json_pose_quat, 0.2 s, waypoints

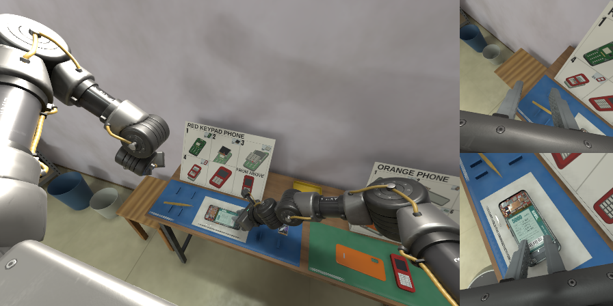R 488 115 54, 19 58 -79, 95 -32 -1, 24. L 467 438 282, 49 44 -75, 52 -84 -15, 42. Camera 129 25 775, 68 23 -70, 32 -95 0
{"right": {"position": [0.488, 0.115, 0.054], "rotation": [0.191, -0.770, -0.550, -0.260], "gripper": 0.024}, "left": {"position": [0.467, 0.438, 0.282], "rotation": [0.162, -0.907, -0.231, -0.313], "gripper": 0.042}}

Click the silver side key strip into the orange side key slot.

{"right": {"position": [0.488, 0.129, 0.045], "rotation": [0.229, -0.717, -0.602, -0.267]}, "left": {"position": [0.464, 0.433, 0.268], "rotation": [0.177, -0.893, -0.307, -0.278]}}
